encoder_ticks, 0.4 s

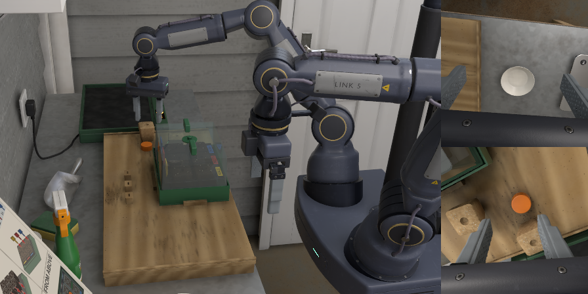R joints 22 33 12 66 -27 79 104, 535 -408 146, -1 0 -100, 93 -37 -1, 52. L joints -26 3 -10 93 -19 90 18, 375 215 289, 0 0 -100, 0 100 0, 110. Torso joints 523. Camera 640 1012 822, -19 -86 -48, -98 20 4
2304,2428,2183,2794,1746,2941,3226,52,1750,2082,1939,3108,1835,3070,2249,110,523

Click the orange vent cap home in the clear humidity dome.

2330,2455,2199,2787,1732,2915,3238,52,1750,2082,1940,3107,1835,3071,2249,110,522
